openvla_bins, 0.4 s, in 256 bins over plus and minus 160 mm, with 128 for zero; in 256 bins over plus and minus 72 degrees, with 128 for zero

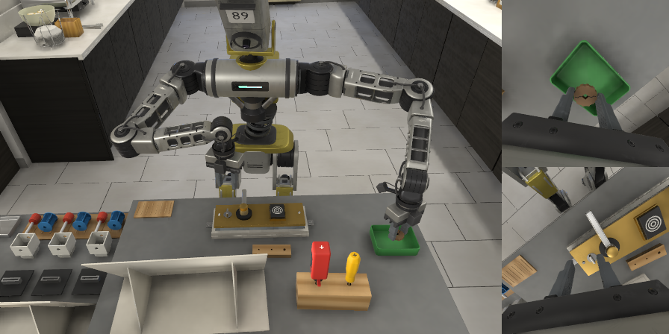R -76 54 1212, 4 78 62, 93 19 -30, 40. L 447 201 1136, 3 78 62, 88 -32 36, 38. Base. Camera 948, -3 -78 -62

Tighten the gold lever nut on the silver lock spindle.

128 128 128 128 128 128 92 129 135 135 128 128 128 66 128 128 128
